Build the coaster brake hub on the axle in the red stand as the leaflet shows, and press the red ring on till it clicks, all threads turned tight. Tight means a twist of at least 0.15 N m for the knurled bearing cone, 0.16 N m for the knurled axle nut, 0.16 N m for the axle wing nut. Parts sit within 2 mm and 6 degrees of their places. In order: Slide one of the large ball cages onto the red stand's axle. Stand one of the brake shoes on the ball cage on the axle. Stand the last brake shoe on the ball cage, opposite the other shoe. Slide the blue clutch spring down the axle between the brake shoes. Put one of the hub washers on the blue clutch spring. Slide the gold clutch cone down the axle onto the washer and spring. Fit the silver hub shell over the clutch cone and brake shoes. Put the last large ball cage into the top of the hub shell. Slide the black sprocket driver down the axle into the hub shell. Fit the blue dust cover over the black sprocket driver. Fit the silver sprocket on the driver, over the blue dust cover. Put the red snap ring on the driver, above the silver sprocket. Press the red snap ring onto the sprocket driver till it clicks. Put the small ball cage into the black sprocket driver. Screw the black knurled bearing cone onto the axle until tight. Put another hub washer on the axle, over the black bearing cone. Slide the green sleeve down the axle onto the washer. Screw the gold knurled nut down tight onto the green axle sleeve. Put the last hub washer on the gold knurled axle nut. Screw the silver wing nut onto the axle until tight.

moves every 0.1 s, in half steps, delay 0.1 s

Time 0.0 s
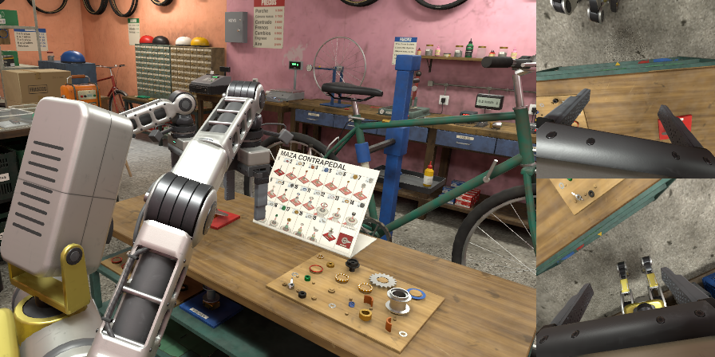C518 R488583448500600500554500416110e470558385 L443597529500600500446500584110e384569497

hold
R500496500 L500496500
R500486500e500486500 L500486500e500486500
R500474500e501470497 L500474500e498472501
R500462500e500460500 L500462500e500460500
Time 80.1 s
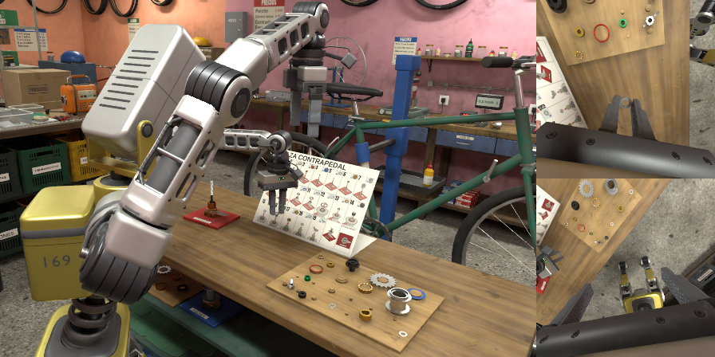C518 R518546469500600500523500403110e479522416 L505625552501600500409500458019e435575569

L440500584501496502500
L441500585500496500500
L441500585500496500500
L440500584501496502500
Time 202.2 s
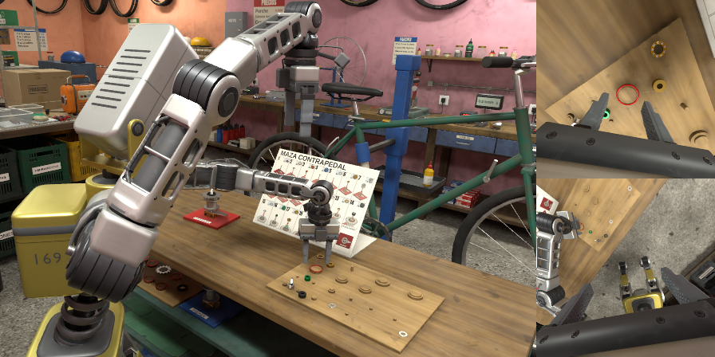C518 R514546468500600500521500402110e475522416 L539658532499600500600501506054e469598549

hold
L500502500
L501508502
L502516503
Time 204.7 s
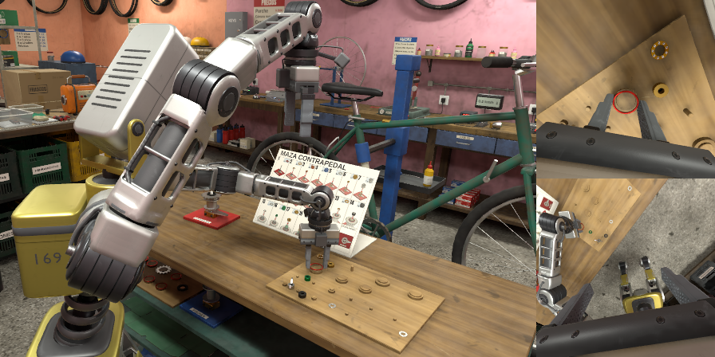C518 R514546468500600500521500402110e475522416 L539660533500600500600500506040e469600549

L494408506500498500500
L486400514
L476404526500498500500
L463416539500496500500
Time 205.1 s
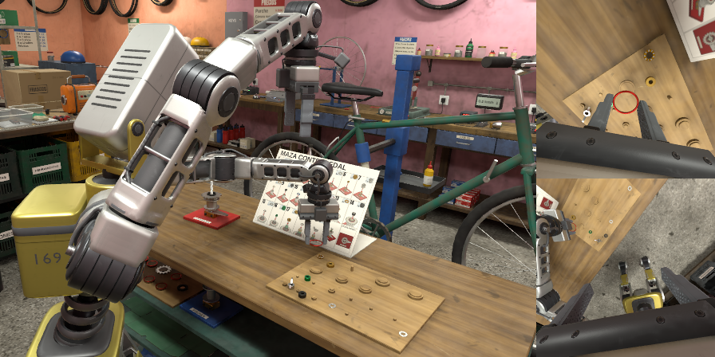C518 R514546468500600500521500402110e475522416 L537640535500600500600500507040e468592552

L451430552499494503500
L440448564499494503500
L433466573500492500500
L429484577500492500500
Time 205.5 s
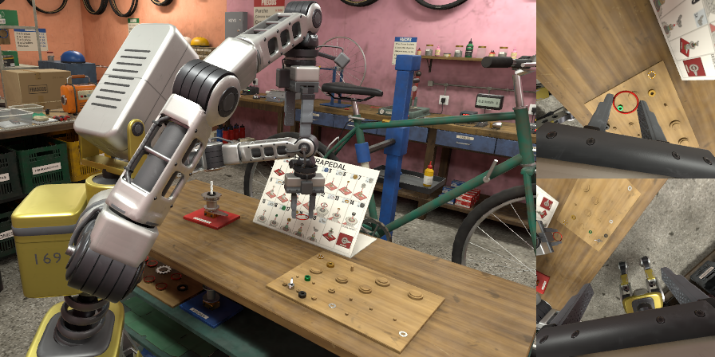C518 R514546468500600500521500402110e475522416 L524626550500600500599500512040e454586562

L429494577500492500500
L429500577500492500500
L429500577500492500500
L429500577499492503500
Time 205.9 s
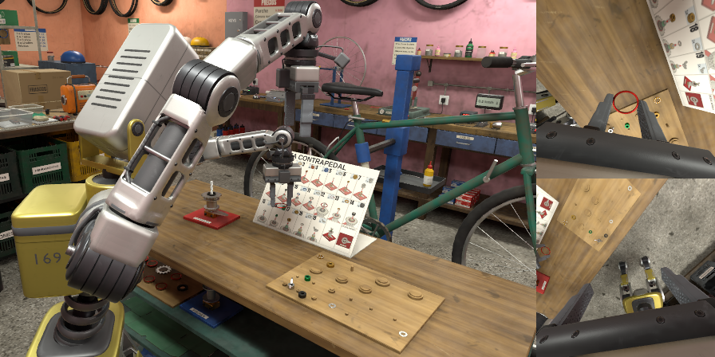C518 R514546468500600500521500402110e475522416 L510625564501600500598499518040e441585568

L430500578499492503500
L430500578500492500500
L427500578500492500500
L427500578500492500500
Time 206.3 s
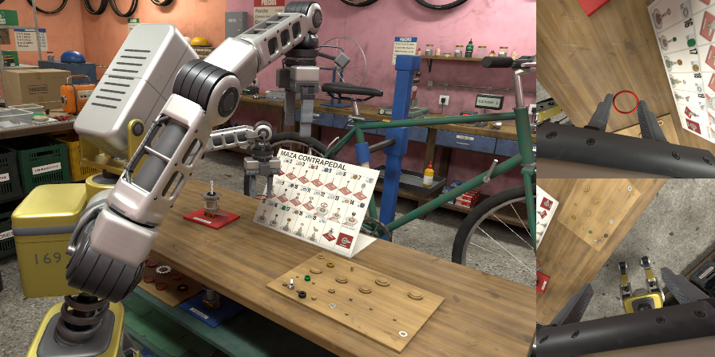C518 R514546468500600500521500402110e475522416 L494625581500600500597500523040e426584572

L429500577500492500500
L430500578503492501500
L429500577503492501500
L427500578500492500500
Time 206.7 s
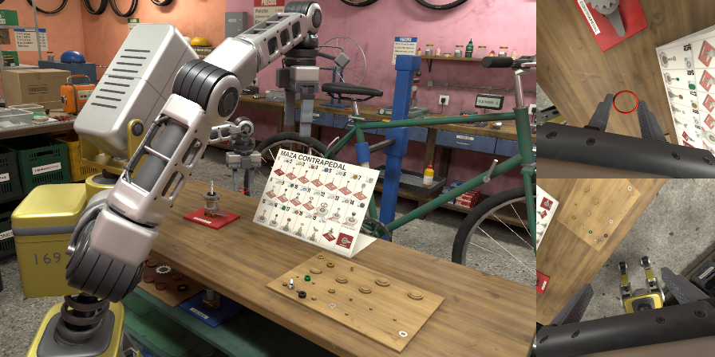C518 R514546468500600500521500402110e475522416 L478625598500600500596500529040e414583572

L427500578500492500500
L430500578501492502500
L431500577501492502500
L432500574500492500500
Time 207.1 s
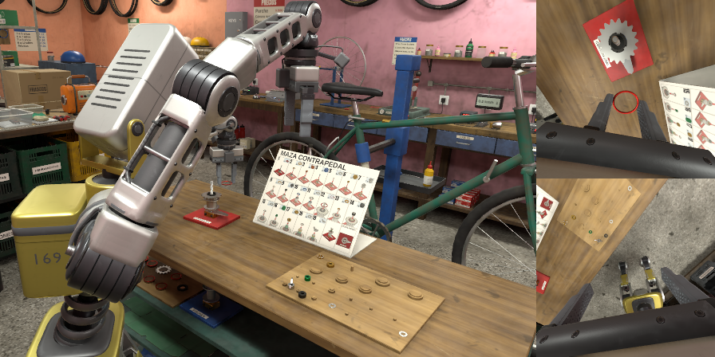C518 R514546468500600500521500402110e475522416 L461625617500600500593500536040e407582571

L436500569502492499500
L449500553
L466500535501496502500
L485500517
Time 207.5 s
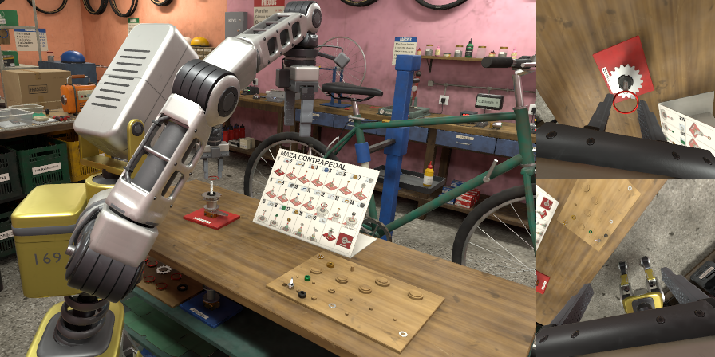C518 R514546468500600500521500402110e475522416 L450625629500600500592500539040e407582571

hold
L500500500
hold
L500502500
L501516502
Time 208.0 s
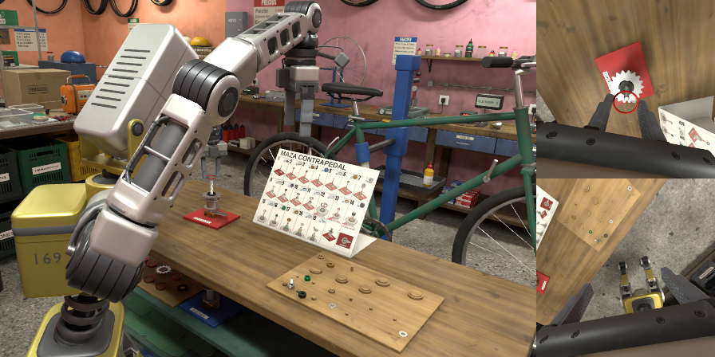C518 R514546468500600500521500402110e475522416 L449625630500600500592500540040e408582572

L501532502
L500546500
L500556500
L500552500
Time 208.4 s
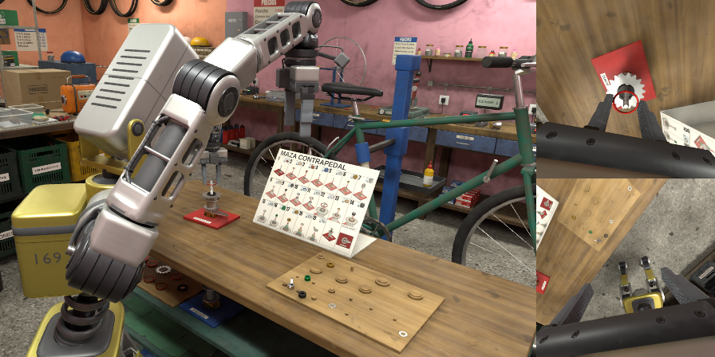C518 R514546468500600500521500402110e475522416 L449633630500600500592500540040e407582572

L500540500
L500526500
L500516500500500500510
L500508500500500500508
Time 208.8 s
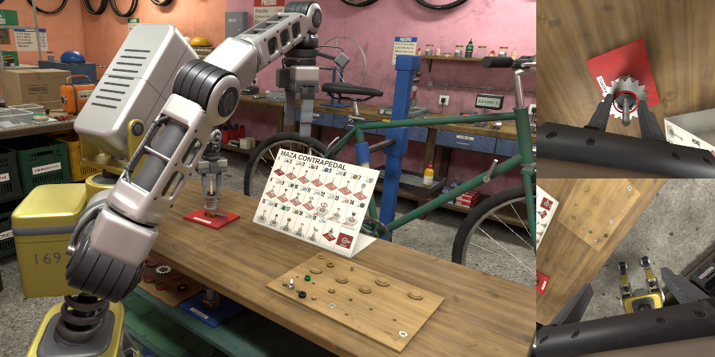C518 R514546468500600500521500402110e475522416 L449641630500600500592500540040e407583571

L500504500
hold
hold
L500494500
L500490500500500500486
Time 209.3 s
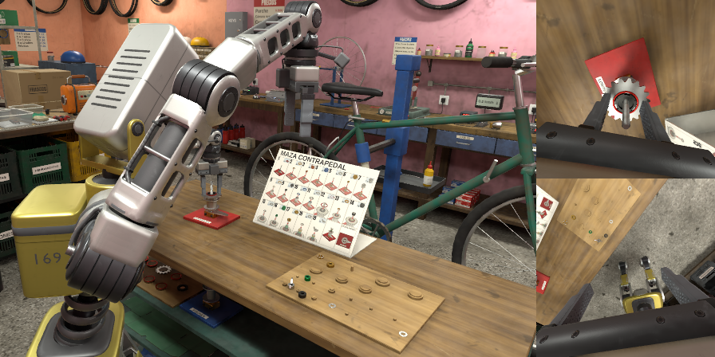C518 R514546468500600500521500402110e475522416 L449642630500600500592500540048e407583571

L500492500
hold
hold
hold
L500504500
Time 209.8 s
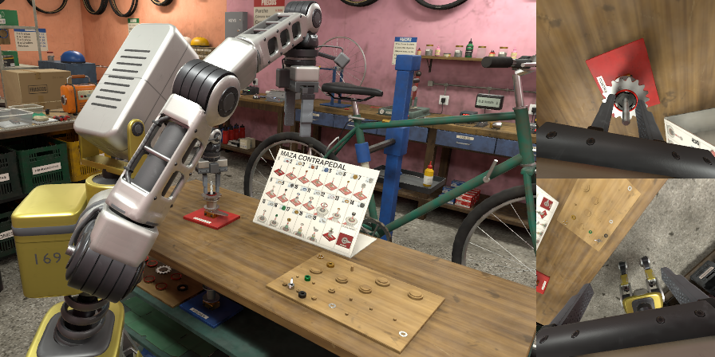C518 R514546468500600500521500402110e475522416 L449640630500600500592500540034e407583571

L500510500
L500512500
L500514500
L500518500
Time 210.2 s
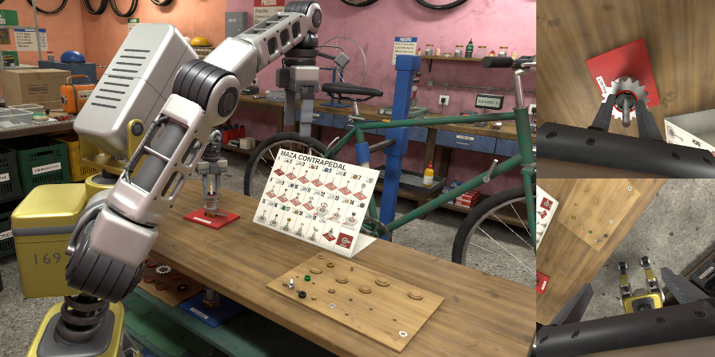C518 R514546468500600500521500402110e475522416 L449641630500600500591500540034e407583571

L500522500
L500528500
L500532500
L499504503498500501500
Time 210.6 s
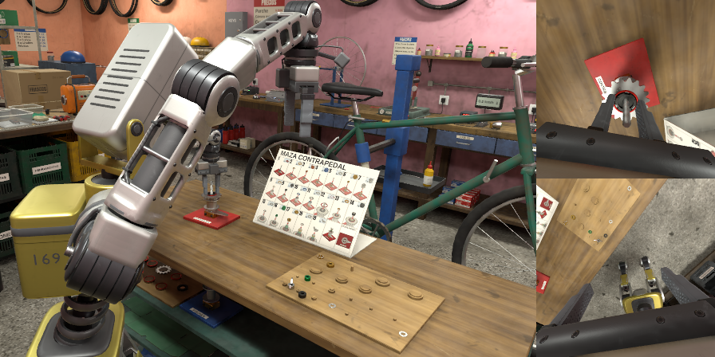C518 R514546467500600500521500402110e475522416 L449641630501600501591499541034e407583571

L501502502
hold
hold
hold
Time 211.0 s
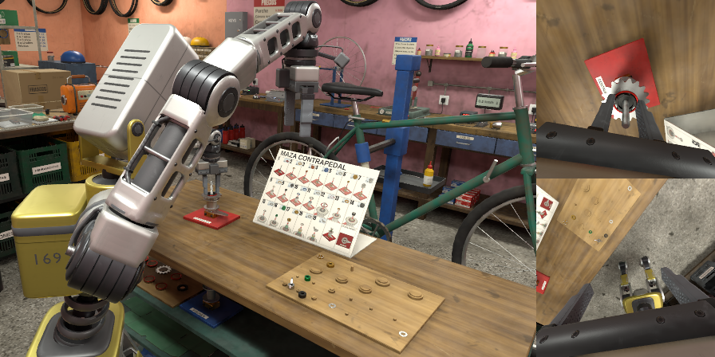C518 R514546468500600500521500402110e475522416 L449641630500600500591500541034e407583572

hold
L500482500500502500500
L503458498
L511434491
L523426480498500501500
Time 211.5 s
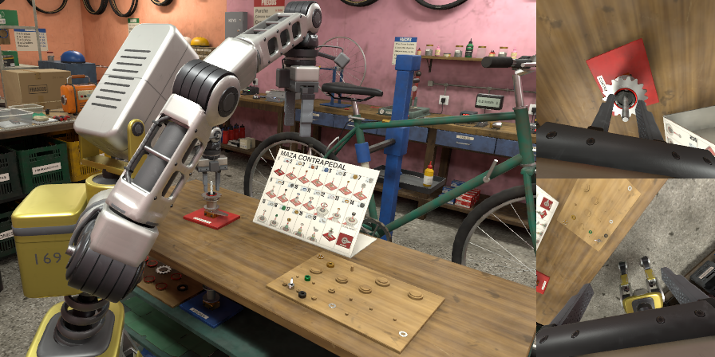C518 R514546468500600500521500402110e475522416 L450635630500600500592500540034e407582571

L548450463
L570486446500502500500
L577510439
L578520436500502500500
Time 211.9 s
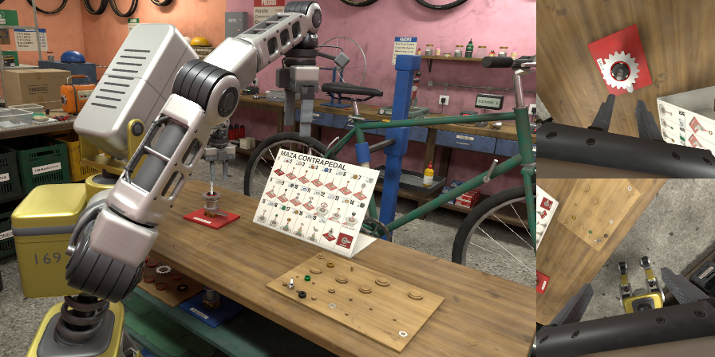C518 R514546468500600500521500402110e475522416 L459627622500600500592500539034e409582572

L578524436
L579524438498502501500
L577524439498504501500
L579524438
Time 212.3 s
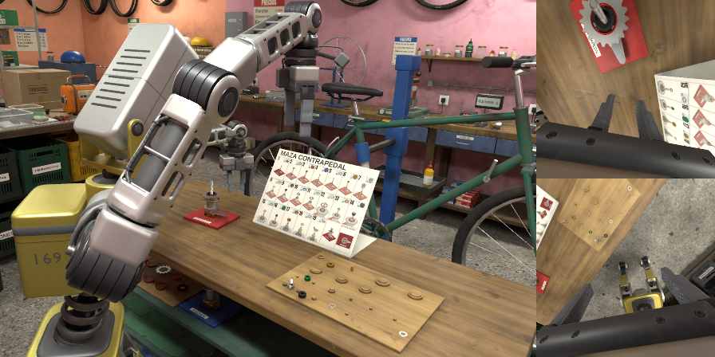C518 R514546468500600500521500402110e475522416 L476631609499600500592501538034e414584572

L576524437499502498500
L577524439
L577522439500502500500e555512492
L579522438e560510489
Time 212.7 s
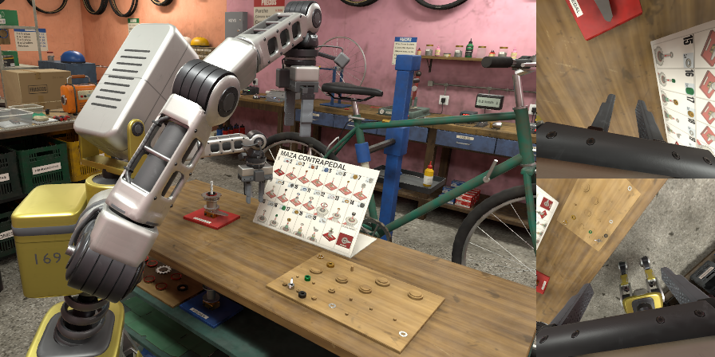C518 R514546468500600500521500402110e475522416 L493637595500600500593501536034e425588572

L579522438500502500500
L577524439
L577524439500502500500
L576524437501504497500
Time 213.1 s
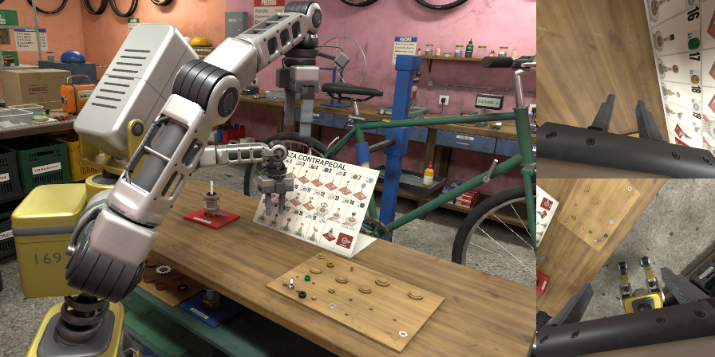C518 R514546468500600500521500402110e475522416 L510642582499600500594501535034e439591568

L576524437
L577524439500502500500
L577528439
L574532441500502500500
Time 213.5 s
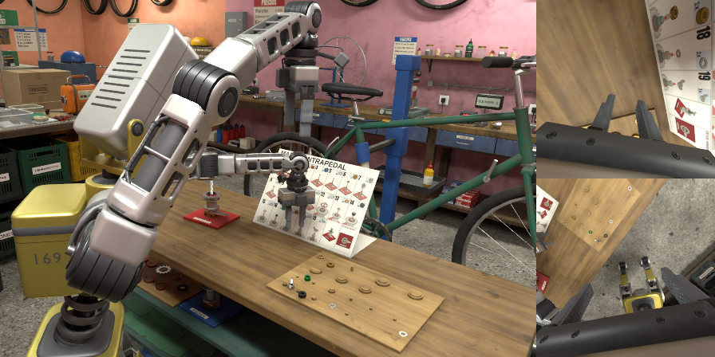C518 R514546468500600500521500402110e475522416 L529648566499600500594501533034e459595558

L565538447
L555542456
L541540468
L525530481
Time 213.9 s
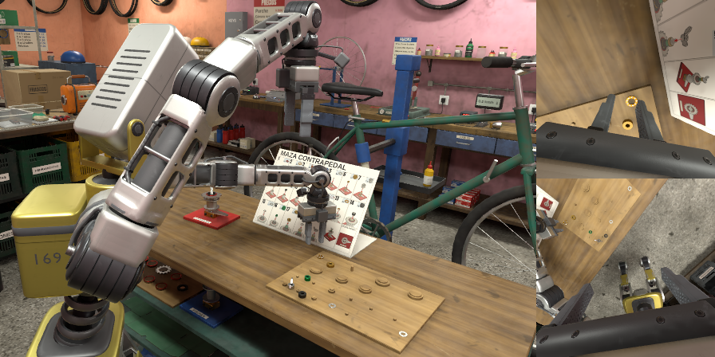C518 R514546468500600500521500402110e475522416 L541655556499600500595501532034e470597549

L512516492
L503506498
hold
hold
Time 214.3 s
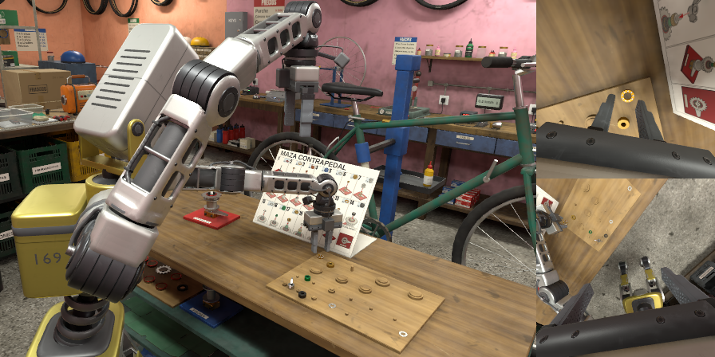C518 R514546468500600500521500402110e475522416 L544659554499600500595501532034e473598544

L501498502499490498500
L501498502501478497500
L501498502502466499500
L501500502500458500500
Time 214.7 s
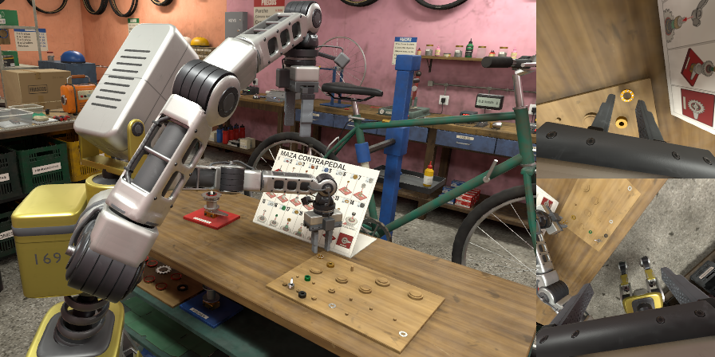C518 R514546468500600500521500402110e475522416 L545659554501600500592500540034e473599545

L503498501498454501500
L501498502498454501500
L501498502500464500500
L501500502500476500500
